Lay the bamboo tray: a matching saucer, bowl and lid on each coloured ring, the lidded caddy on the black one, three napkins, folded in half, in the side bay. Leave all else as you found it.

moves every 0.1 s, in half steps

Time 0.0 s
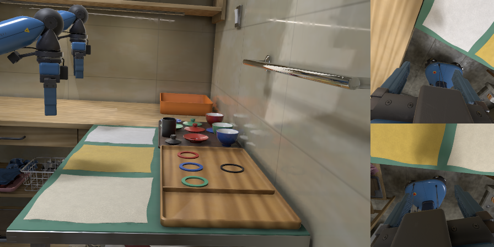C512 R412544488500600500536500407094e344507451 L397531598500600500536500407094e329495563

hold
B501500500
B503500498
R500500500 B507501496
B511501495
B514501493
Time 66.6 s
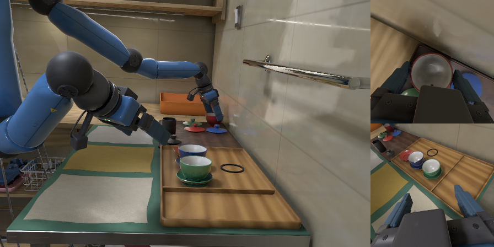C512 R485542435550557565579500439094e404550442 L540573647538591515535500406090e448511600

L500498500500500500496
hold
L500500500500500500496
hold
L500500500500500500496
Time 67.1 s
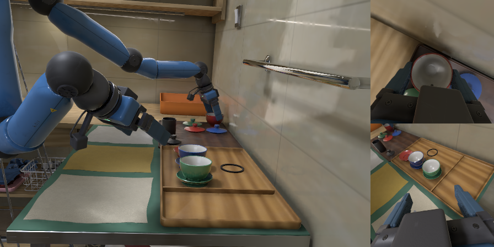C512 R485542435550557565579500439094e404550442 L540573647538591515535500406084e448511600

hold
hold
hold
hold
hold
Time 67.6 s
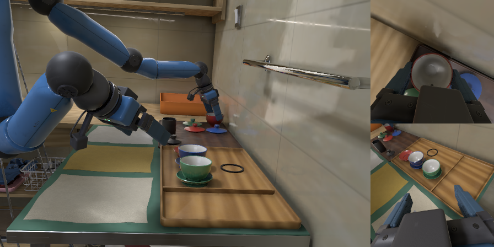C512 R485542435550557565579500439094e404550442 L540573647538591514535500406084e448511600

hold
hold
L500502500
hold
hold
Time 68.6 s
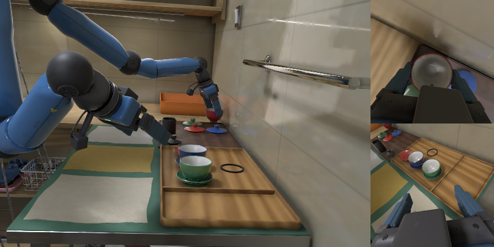C512 R485543435550557565579500439094e404550442 L539566646538591515535500406084e446514599

L490458480
L489472462500504500500
L490484443500508500500
L489494427498510501500
L489498418498510501500
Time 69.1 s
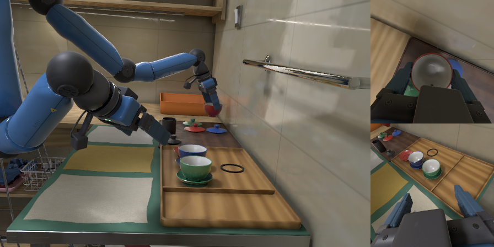C512 R485543435550557565579500439094e404550442 L536559634539591512530500405084e443522593

L489498416500512500500
L489498416500512500500
L487500415500512500500
L487500415500512500500
L488498414498510501500
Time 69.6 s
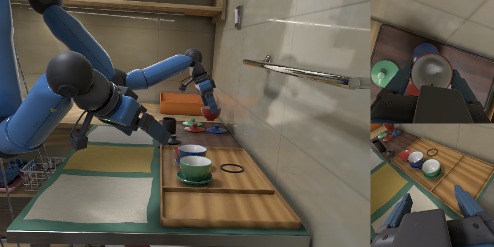C512 R485543435550557565579500439094e404550442 L533559610540591508519501402084e437531582

L488498414498510501500
L488500414500512500500
L487500415500512500500
L487498415500512500500
L485498416498512501500
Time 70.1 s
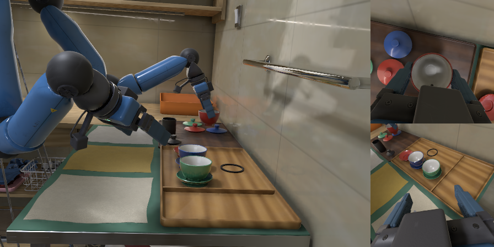C512 R485543435550557565579500439094e404550442 L529559586541591504509501400084e433536572

L483498417498510501500
L480500416500510500500
L479500417500512500500
L476502417500512500500
L474500418500512500500
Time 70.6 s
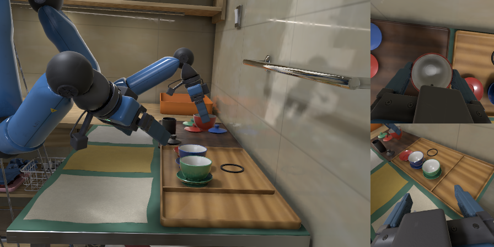C512 R485543435550557565579500439094e404550442 L523559563541591500498501400084e428540563

L471502420498512501500
L471502420497512499500
L471502420500512500500
L472500426500512500500
L476502435498510501500
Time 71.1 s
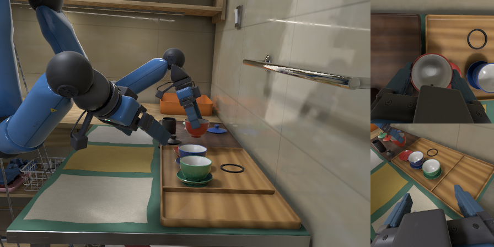C512 R485543435550557565579500439094e404550442 L515560541540591495487500401084e422543556

L481506448498508501500
L486510462500508500500
L489514474
L490518480
L494520485
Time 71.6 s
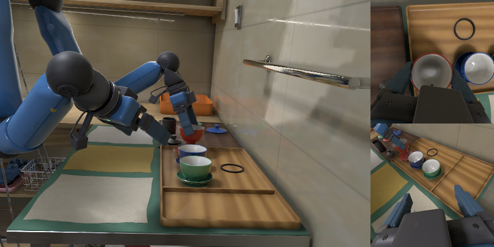C512 R485543435550557565579500439094e404550442 L511563531540591493482500402084e419544553

L494520490
L496518493
L497516495
L498510497
hold
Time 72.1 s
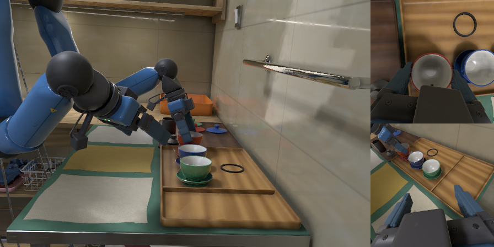C512 R485543435550557565579500439094e404550442 L510568529540591493482500402084e416545553

hold
hold
hold
L498502501
L498508501
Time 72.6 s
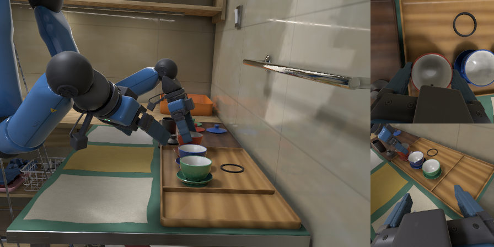C512 R485543435550557565579500439094e404550442 L510568529540591493482500402084e416545553

L498510501
L498510501
L498510501
L498508501
hold
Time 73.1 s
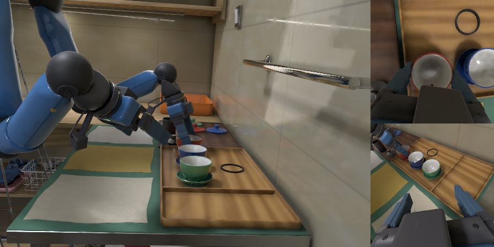C512 R485543435550557565579500439094e404550442 L510571529540591493482500402084e415546554

hold
L500500500500500500510
hold
hold
hold
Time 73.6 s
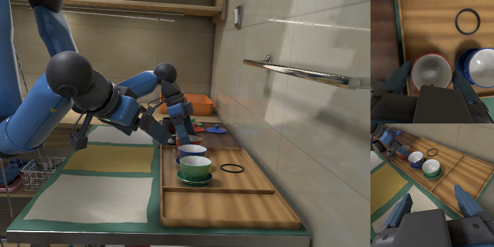C512 R485542435550557565579500439094e404550442 L510571529540591493482500402094e415546554

hold
hold
L496488500
L491476501
L491466505
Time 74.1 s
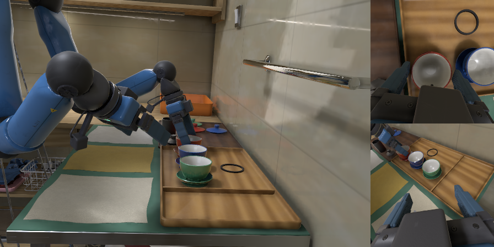C512 R485543435550557565579500439094e404550442 L509569529540591493482500402094e415546554

L496462512
L504458523500498500500
L511460538500496500496
L509474562501492502500
L504490581499488503500
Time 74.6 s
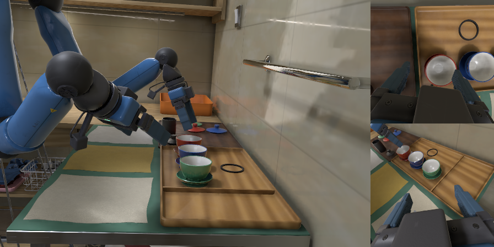C512 R485543435550557565579500439094e404550442 L510559538540592494485500401094e419544556

L501498592498484501500
L503502598501482502500
L502502601501482502496
L503500598501482502500
L503500598501482502496
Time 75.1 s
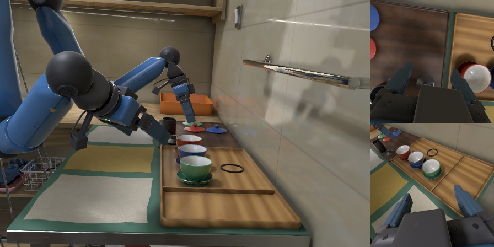C512 R485542435550557565579500439094e404550442 L511559565539592500501499400086e419545564

L501500599501484502500
L501500599501484502496
L501500599501482502500
L501500599499482503496
L504500600499482503500
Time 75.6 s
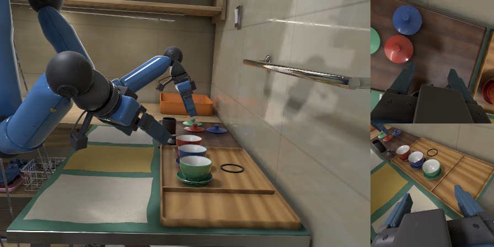C512 R485542435550557565579500439094e404550442 L512559593536593505518499402074e422543573

L503500598501482502496
L501500599501484502500
L501500599501484502496
L502500597501482502500
L501502588501484502496
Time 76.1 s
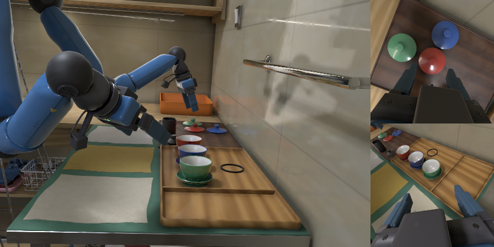C512 R485542435550557565579500439094e404550442 L513560621533594511534499406066e427538584

L501504576501486502500
L500508563501490502496
L502514550502494499500
L503520540502496499496
L503522536
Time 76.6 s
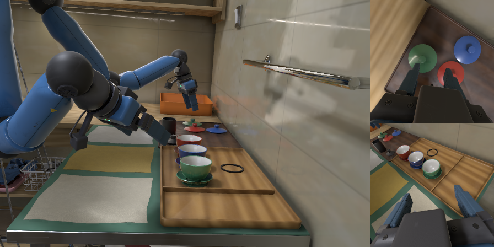C512 R485542435550557565579500439094e404550442 L513563637531594514541500409054e429534591

L502526531500500500496
L501530530
L502524522500500500496
L502516515
L501506509502500499496
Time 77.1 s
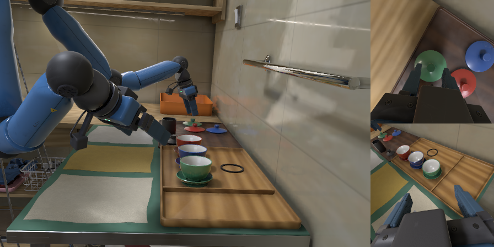C512 R485542435550557565579500439094e404550442 L514570644531594514541500409046e430532594

hold
hold
hold
L502510499
L503518501500500500496
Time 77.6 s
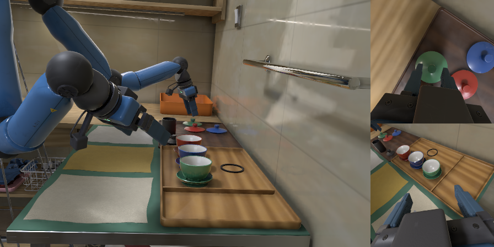C512 R485542435550557565579500439094e404550442 L514571645531594515541500409042e430532594

L504522502
L504524502
L503522501
L502516499
L500508500
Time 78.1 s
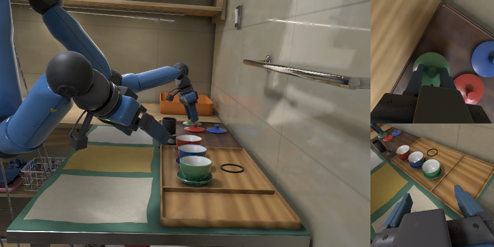C512 R485542435550557565579500439094e404550442 L515577645531594514541500409038e430532594

L500502500500500500497
hold
hold
L500498500500500500496
L500498500500500500496
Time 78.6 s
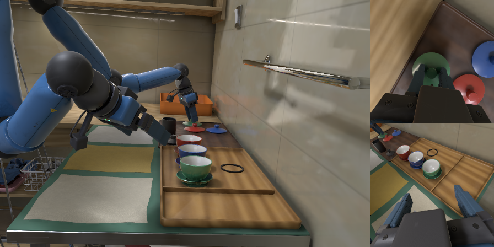C512 R485542435550557565579500439094e404550442 L515578645531594514541500409033e430532594

L500500500500500500496
L498500501500500500496
L498498501500500500496
L500500500500500500496
L500500500500500500496
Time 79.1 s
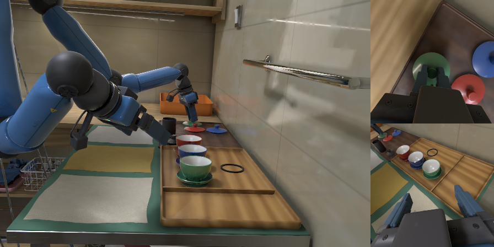C512 R485542435550557565579500439094e404550442 L515578645531594514541500409023e430532594

L500498500500500500496
hold
L500498500500500500496
hold
hold
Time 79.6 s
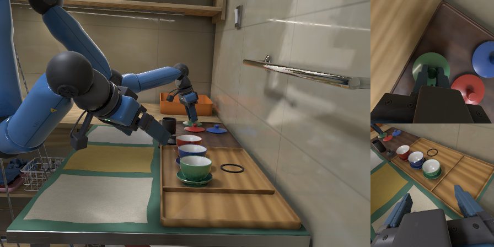C512 R485542435550557565579500439094e404550442 L515577645531594514541500409021e430532594

hold
hold
L499488498
L499474498
L501460497
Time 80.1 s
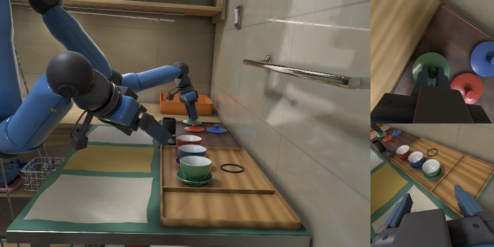C512 R485543435550557565579500439094e404550442 L515575645531594515541500409021e430532594

L500450496
L500446493
L501448486
L501454471500504500500
L504462456500508500500
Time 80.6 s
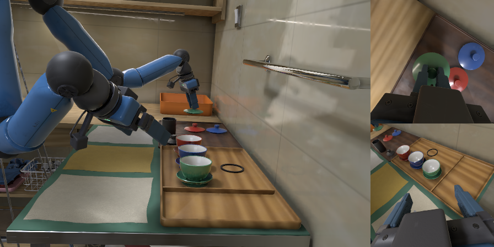C512 R485542435550557565579500439094e404550442 L515561641531594514540500408021e432531594

L505476434498510501500
L506486417498514501500
L507492407500516500500
L507492403500516500500
L506494401500516500500
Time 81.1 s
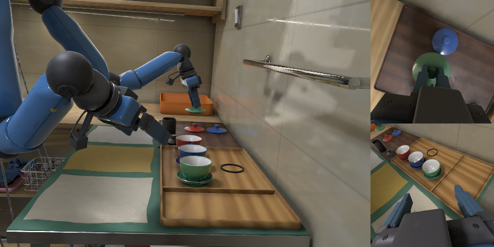C512 R485543435550557565579500439094e404550442 L517557618533594510528501404021e431535584

L508492400500516500500
L508492400498516501500
L506492401498516501500
L506494401499516498500
L509492402499516498500
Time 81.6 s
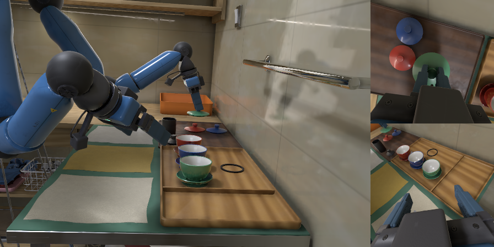C512 R485543435550557565579500439094e404550442 L519555590534594505513500401021e430538573

L507492403500516500500
L506492401500518500500
L505494399498518501500
L503494400498516501500
L502496401500514500500
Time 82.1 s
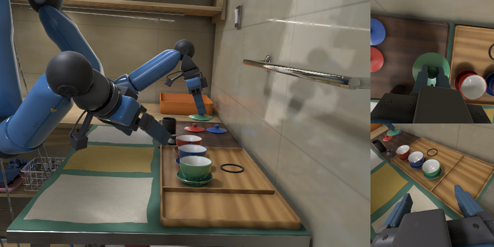C512 R485543435550557565579500439094e404550442 L521553563534594499497500400021e431538563

L499496401500514500500
L498498399500514500500
L496498400499514498500
L494498401497514499500
L493500402498514501500
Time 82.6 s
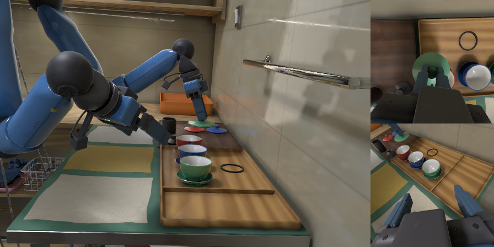C512 R485543435550557565579500439094e404550442 L520553535534594495484500401021e432537553

L493500402500514500500
L492500400500512500500
L492500400500512500500
L493500402499514498500
L493500402497514499500
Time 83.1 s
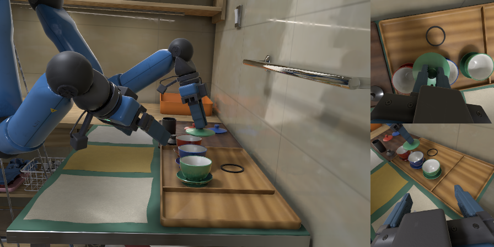C512 R485543435550557565579500439094e404550442 L518554507533594491472501404021e432534541

L492500400498514501500
L492500405500514500500
L492498409500512500500
L493498422500510500500
L494502436499508498500
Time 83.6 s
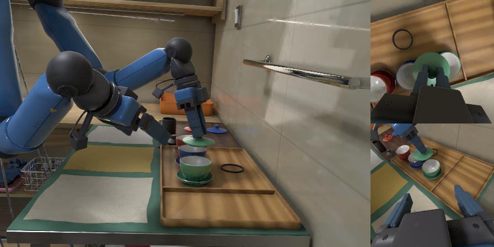C512 R485543435550557565579500439094e404550442 L516554481531594487460501408021e434527529

L495506452497506499500
L496510465498506501500
L496516477
L496520486
L495520491
